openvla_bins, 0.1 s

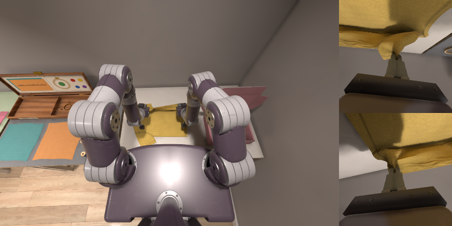R 72 -51 924, -21 -38 90, -98 14 -17, 4. L -165 -42 873, 4 -34 94, -100 -9 1, 4. Base. Head 0 62. Camera 1647, 0 -47 -88

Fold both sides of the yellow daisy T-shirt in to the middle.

127 130 127 135 125 128 0 127 135 129 133 130 125 3 128 128 128 128 128
